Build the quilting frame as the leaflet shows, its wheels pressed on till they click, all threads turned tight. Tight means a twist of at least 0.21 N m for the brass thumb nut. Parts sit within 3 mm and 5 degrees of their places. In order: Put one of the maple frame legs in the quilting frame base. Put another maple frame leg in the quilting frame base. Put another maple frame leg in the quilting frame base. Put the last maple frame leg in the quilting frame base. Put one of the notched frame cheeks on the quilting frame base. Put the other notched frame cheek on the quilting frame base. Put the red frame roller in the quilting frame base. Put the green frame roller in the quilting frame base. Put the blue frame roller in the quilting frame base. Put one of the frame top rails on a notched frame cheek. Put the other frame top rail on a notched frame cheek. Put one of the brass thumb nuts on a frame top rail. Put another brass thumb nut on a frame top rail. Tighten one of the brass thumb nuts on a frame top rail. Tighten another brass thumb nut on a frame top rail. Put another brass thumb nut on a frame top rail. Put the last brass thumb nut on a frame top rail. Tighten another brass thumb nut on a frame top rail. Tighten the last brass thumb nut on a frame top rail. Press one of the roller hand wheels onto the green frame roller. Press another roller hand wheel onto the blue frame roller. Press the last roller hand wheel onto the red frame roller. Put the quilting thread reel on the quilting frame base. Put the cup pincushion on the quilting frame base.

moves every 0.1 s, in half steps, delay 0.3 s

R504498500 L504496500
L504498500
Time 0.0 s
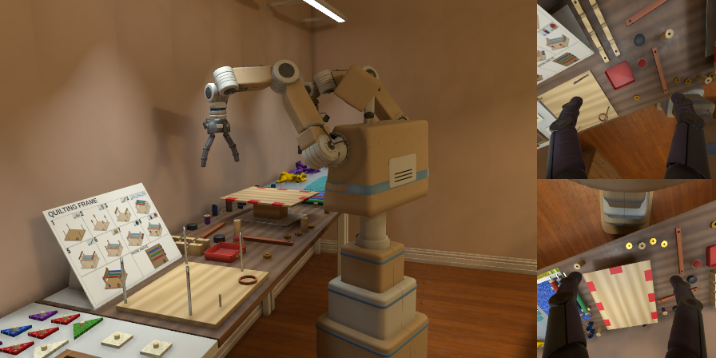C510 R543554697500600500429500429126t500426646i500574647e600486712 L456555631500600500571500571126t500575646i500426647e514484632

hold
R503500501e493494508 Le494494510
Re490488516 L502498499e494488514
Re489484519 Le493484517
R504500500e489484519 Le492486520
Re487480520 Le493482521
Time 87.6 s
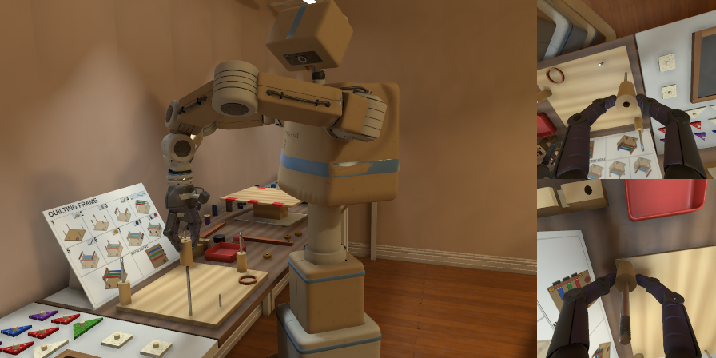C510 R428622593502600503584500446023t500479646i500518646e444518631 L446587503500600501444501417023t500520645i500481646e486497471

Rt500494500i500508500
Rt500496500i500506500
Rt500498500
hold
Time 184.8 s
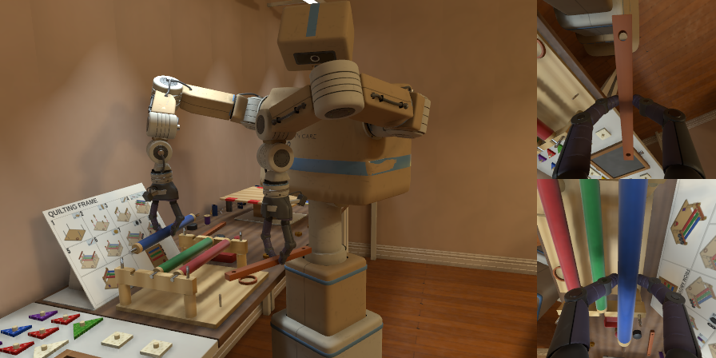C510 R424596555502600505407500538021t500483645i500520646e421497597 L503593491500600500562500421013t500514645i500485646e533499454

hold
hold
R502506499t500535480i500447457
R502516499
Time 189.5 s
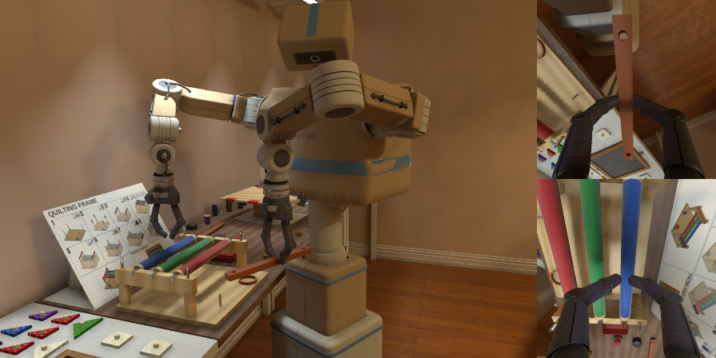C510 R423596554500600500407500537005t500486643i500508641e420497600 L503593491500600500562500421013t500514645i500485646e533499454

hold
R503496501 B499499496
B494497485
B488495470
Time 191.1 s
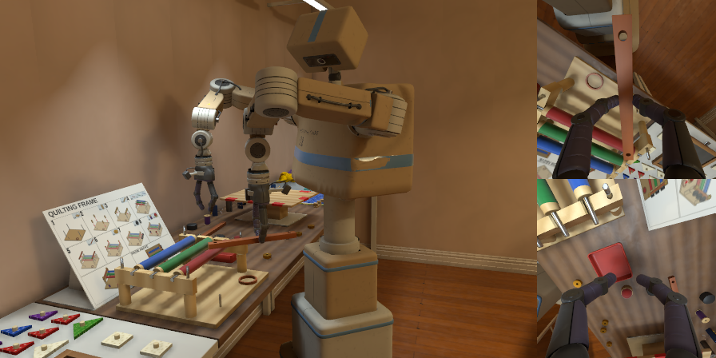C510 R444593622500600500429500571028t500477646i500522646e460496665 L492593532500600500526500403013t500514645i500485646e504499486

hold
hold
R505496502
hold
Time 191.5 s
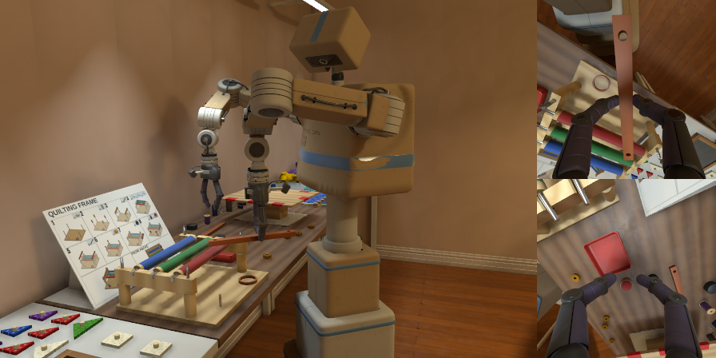C510 R447594626500600500432500573028t500477646i500522646e464496669 L491593535500600500522500403013t500514645i500485646e503499489

hold
R503498501500502500500
R503502510500512500500
R502508521500524500500
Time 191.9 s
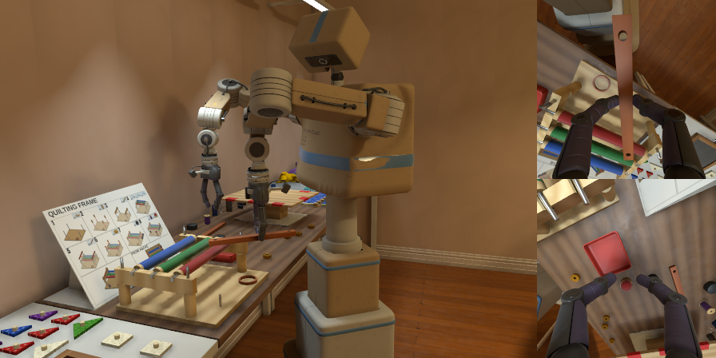C510 R447593627500600500432500573028t500477646i500522646e464496670 L491593535500600500522500403013t500514645i500485646e503499489

R499516538500542500500
R497524553500558500500
R494530565500572500500
R494532570501576502500
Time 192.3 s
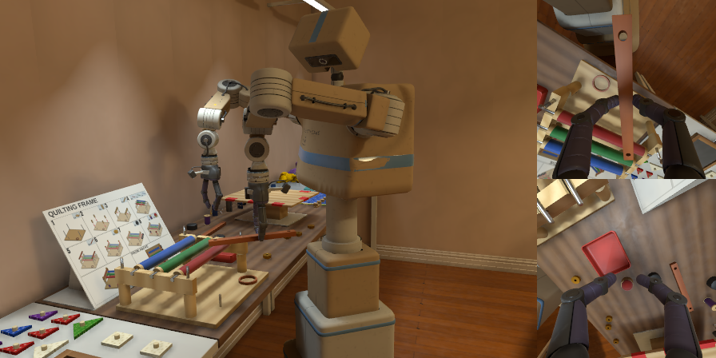C510 R447594629500600500438500579028t500477646i500522646e464497672 L491593535500600500523500403013t500514645i500485646e503499489

R495534571501580502500
R495532571500580500500e520540546
R494532570500580500500e521536543
R493534572501580502500e523532542
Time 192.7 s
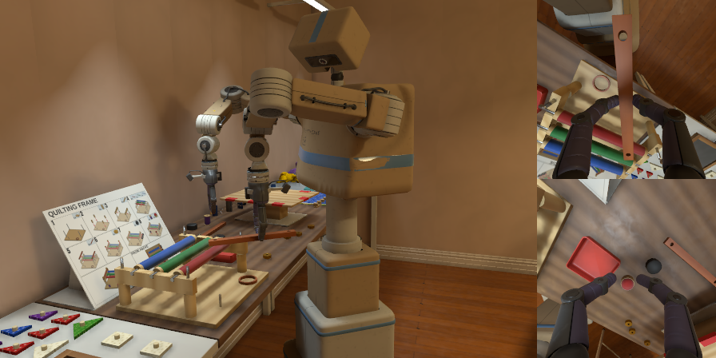C510 R445601641500600500481500598028t500477646i500522646e467503682 L491593535500600500523500403013t500514645i500485646e503499489

R495532571501580502500
R495532573502580499500 Li500543471
R494532570500578500500
R494532570501580502500
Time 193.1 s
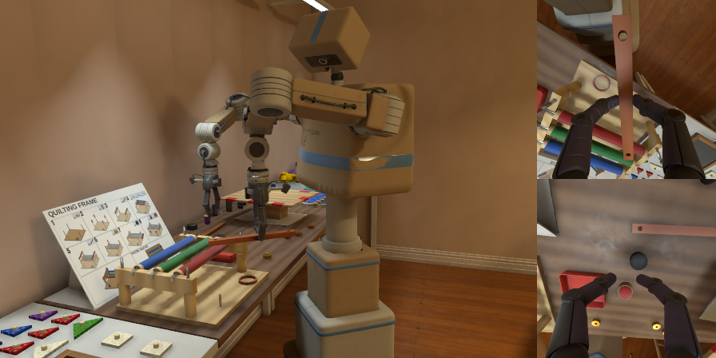C510 R443608656500600499538500592028t500477646i500522646e472510692 L491593535500600500522500403013t500514645i500485646e503499489

R494532570503580501500
R494532570501578502500
R494532570501578502500
R496530569501578502500
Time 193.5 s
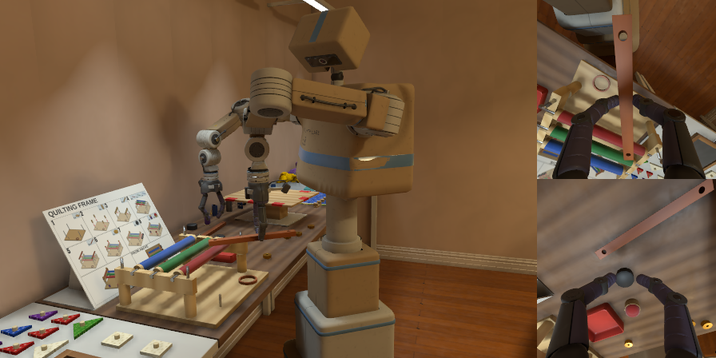C510 R441616672500600500583500555028t500477646i500522646e477515699 L491593535500600500523500403013t500514645i500485646e503499489

R497528562500572500500
R498522550500558500500
R498514537501540502500
R500508522501524502500
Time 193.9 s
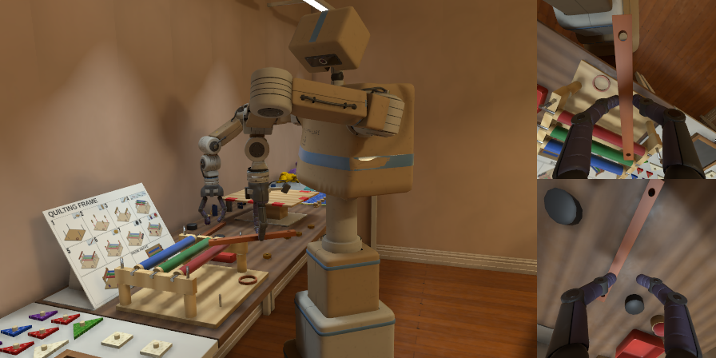C510 R439624687500600500600500501028t500477646i500522646e480520702 L491593535500600500523500403013t500514645i500485646e503499489

R502502508501512502500
R503498501
hold
hold
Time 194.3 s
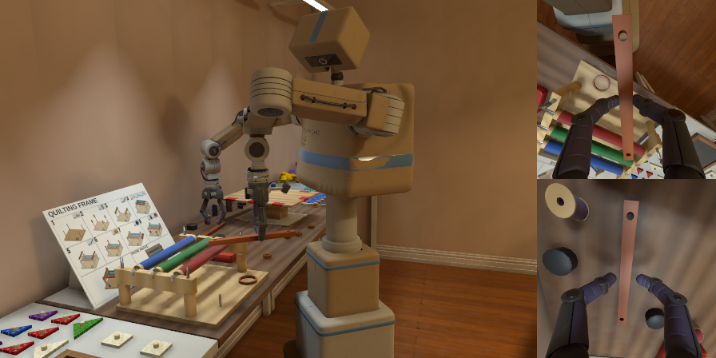C510 R438628695500600499595500470028t500477646i500522646e481523702 L491593535500600500523500403013t500514645i500485646e503499489

hold
hold
hold
R503494496
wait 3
R502512499
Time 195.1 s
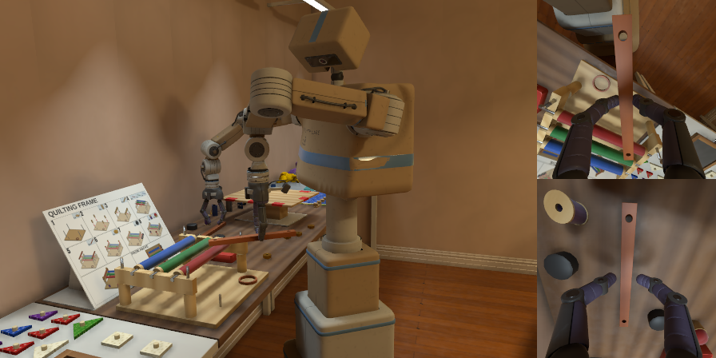C510 R438628696500600500595500468028t500477646i500522646e481523703 L491593535500600500523500403013t500514645i500485646e503499489

R502528499
R504532498502500499500
R504526498
R504514498500500500500
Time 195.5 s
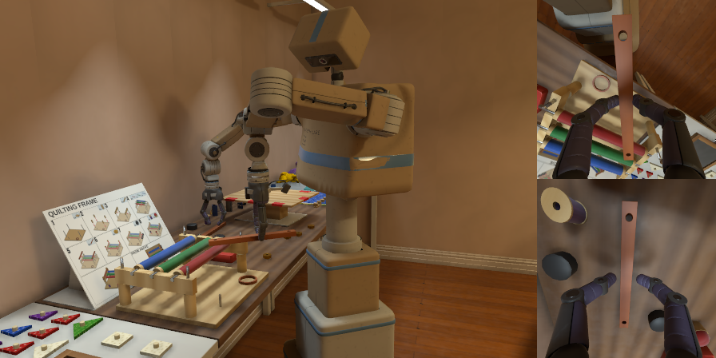C510 R438630695500600500595500468028t500477646i500522646e481524702 L491593535500600500523500403013t500514645i500485646e503499489

hold
hold
Rt500504500i500496500
hold
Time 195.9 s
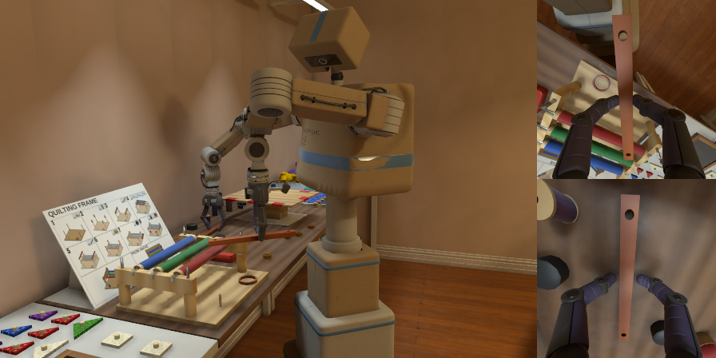C510 R438635695500600500595500468028t500477646i500522646e479528699 L491593535500600500523500403013t500514645i500485646e503499489

Rt500504500
Rt500504500i500496500
Rt500504500i500496500
Rt500504500i500496500
Rt500501500i500499500
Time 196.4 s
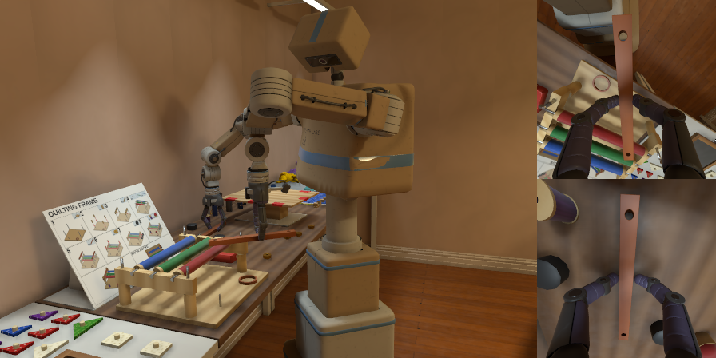C510 R438635695500600500595500468021t500481646i500519646e479528700 L491593535500600500523500403013t500514645i500485646e503499489

Rt500511496i500483493
Rt500522489i500467482
Rt500530483i500458472
Rt500529483i500460473
Rt500529483i500459473
Rt500529484
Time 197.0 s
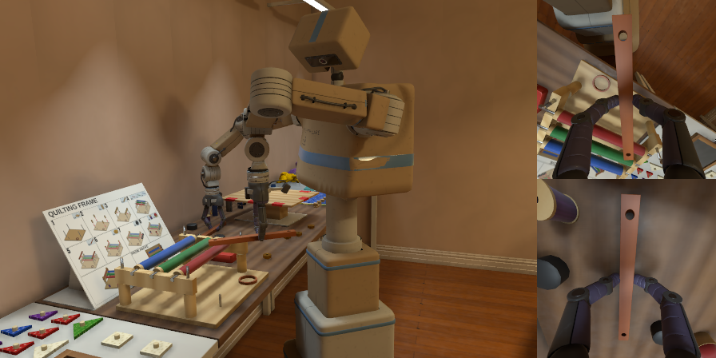C510 R438635695500600500595500468014t500484646i500515646e479528700 L491593535500600500523500403013t500514645i500485646e503499489

hold
hold
R503476492
R502454481500498500500
R505444451500484500500e495466503
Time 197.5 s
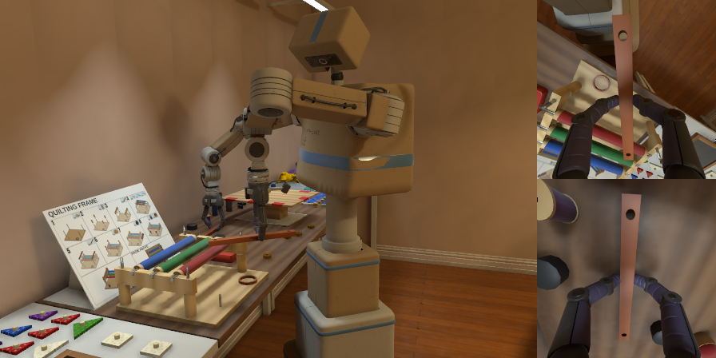C510 R438635695500600500595500468013t500485645i500515646e479528700 L491593535500600500522500403013t500514645i500485646e503499489

R508446416500466500500
R509450391500456500500
R509452380500454500500
R509454376500454500500
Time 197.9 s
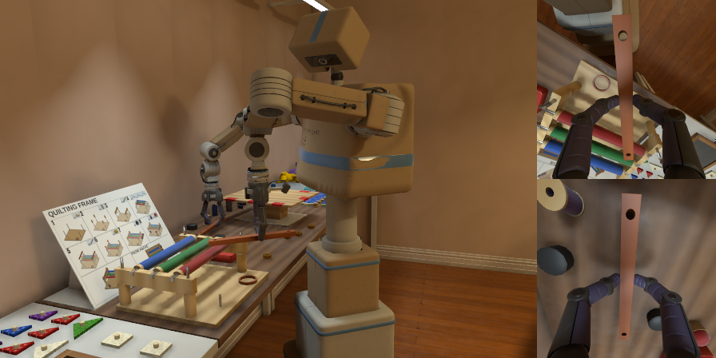C510 R438628691500600500596500472013t500485645i500515646e480523701 L491593535500600500523500403013t500514645i500485646e503499489

R508454374499454498500
R510456378499456498500
R510454378499454498500e453476425
R511456379500454500500e454472418
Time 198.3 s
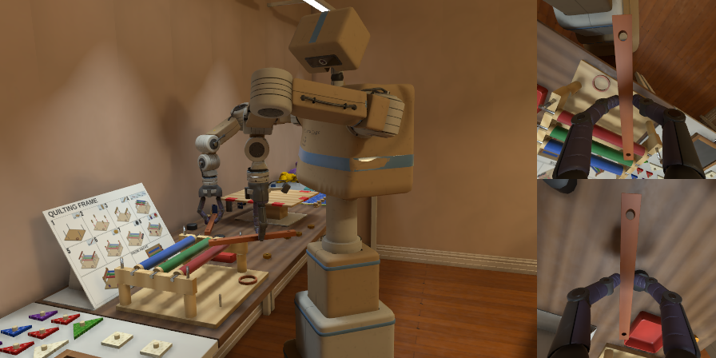C510 R440619667499600500600501504013t500486645i500515646e475519696 L491593535500600500523500403013t500514645i500485646e503499489

R510454378500454500500
R508456378500456500500
R508456378499456498500
R510454378499454498500
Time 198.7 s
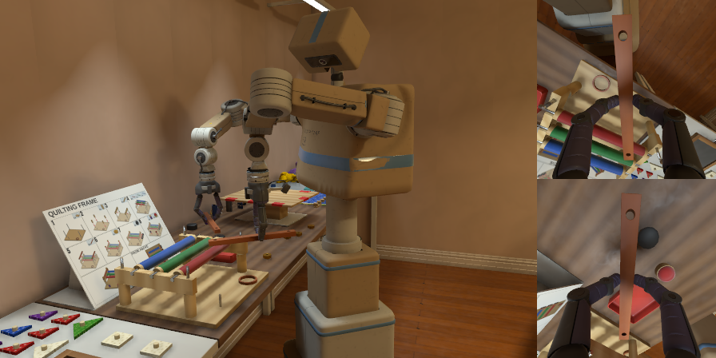C510 R441610642500600500593500537013t500486645i500515646e466514681 L491593535500600500523500403013t500514645i500485646e503499489

R510456378500454500500e490462383
R510460378500454500500e499460383
R509464376500454500500e509472376
R510478387498458501500e516492386
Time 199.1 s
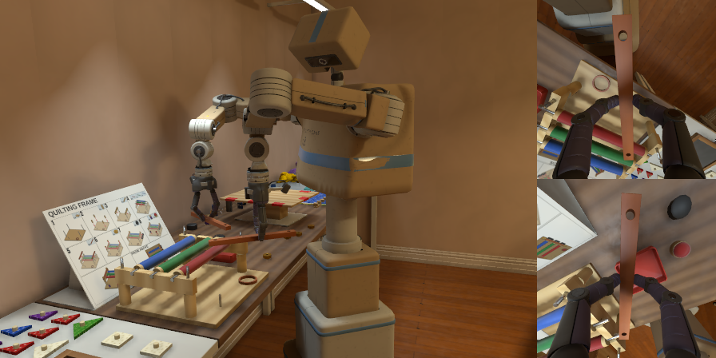C510 R443601616500600500576500565013t500486645i500515646e460509661 L491593535500600500523500403013t500514645i500485646e503499489

R508490396498460501500e522500394
R505502424498470501500
R504508454498482501500
R503506479498492501500
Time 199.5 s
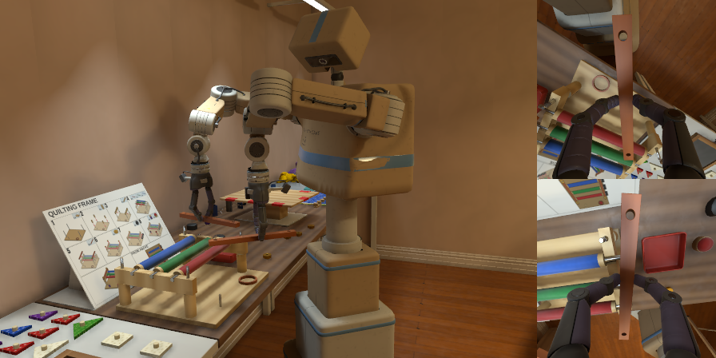C510 R444595591500600501551499586013t500486645i500515646e462503637 L491593535500600500523500403013t500514645i500485646e503499489

hold
hold
R504498503
R504498505
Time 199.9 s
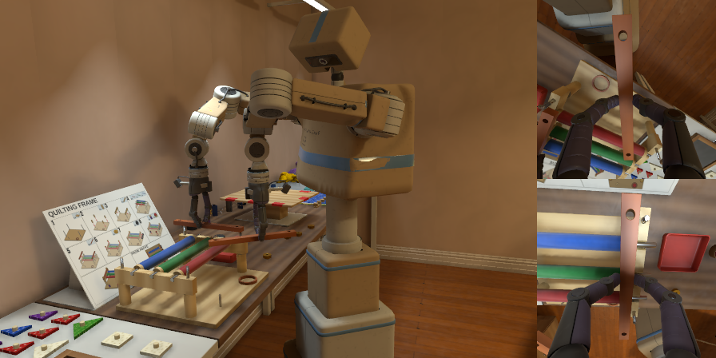C510 R445596579500600501537499593013t500486645i500515646e465504625 L491593535500600500522500403013t500514645i500485646e503499489

R508500516
R512504530501500497500
R513506531500500496500
R510506526
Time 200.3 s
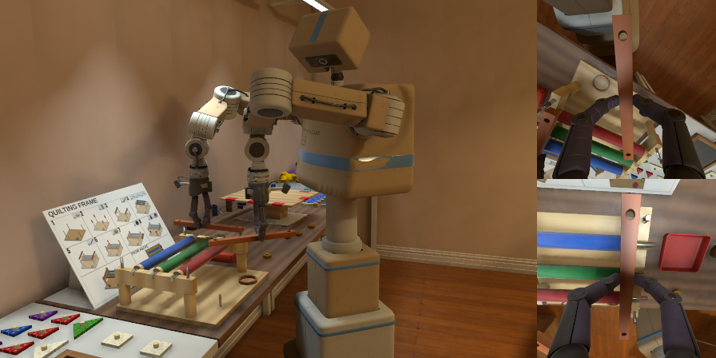C510 R445596579500600500537500593013t500486645i500515646e465504625 L491593535500600500522500403013t500514645i500485646e503499489

R507506514
R504508505
R503508501
R503508501
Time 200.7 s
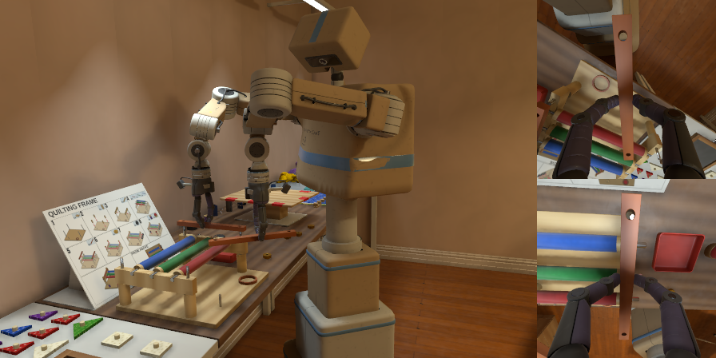C510 R447598585502600500538499593013t500486645i500515646e463505630 L491593535500600500523500403013t500514645i500485646e503499489

R503504501
hold
hold
hold
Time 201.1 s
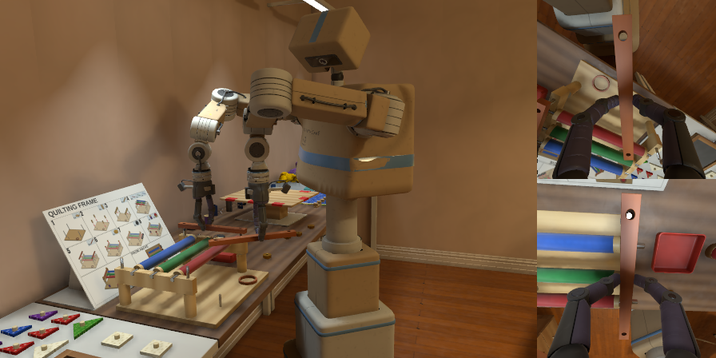C510 R447600585502600500538499593013t500486645i500515646e463506631 L491593535500600500523500403013t500514645i500485646e503499489

hold
R502498504
R503500505
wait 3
R503502505498500501500
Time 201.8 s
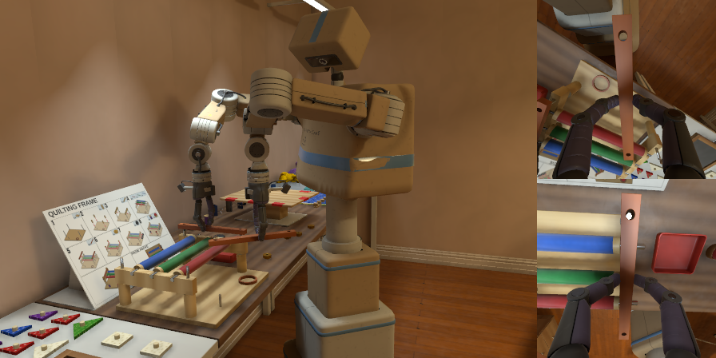C510 R447601585502600500537499593013t500485645i500515646e463506631 L491593535500600500522500403013t500514645i500485646e503499489

R503506505496500500500
R503508505496500500500
R503510505
R504510505
R504508505502500499500
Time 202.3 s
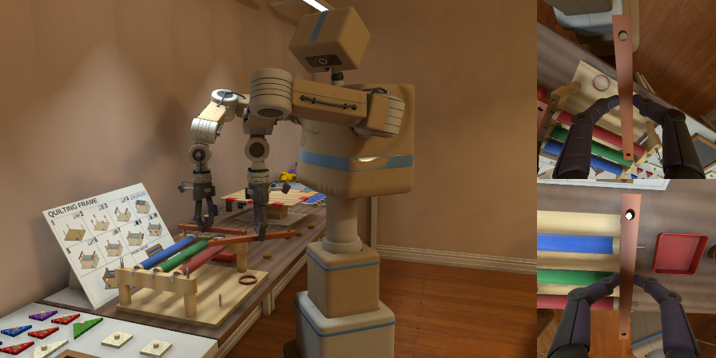C510 R447602585502600499538501593013t500485645i500515645e462507632 L491593535500600500523500403013t500514645i500485646e503499489

R503504505
R503502505502500499500
hold
hold
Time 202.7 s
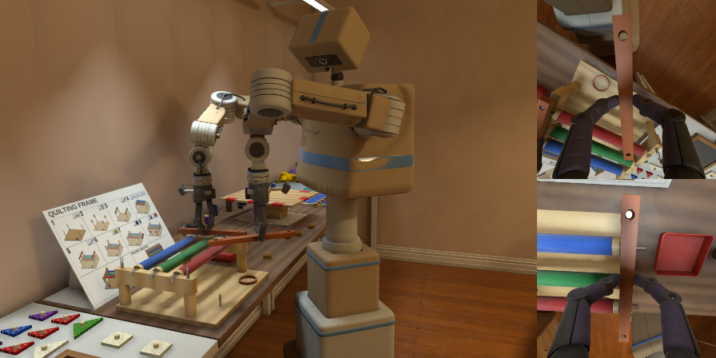C510 R447604585502600498537501593013t500485645i500515645e462508632 L491593535500600500523500403013t500514645i500485646e503499489

R504492505502500504500
R506488504501500506500
R506488504
R506492504499500503500
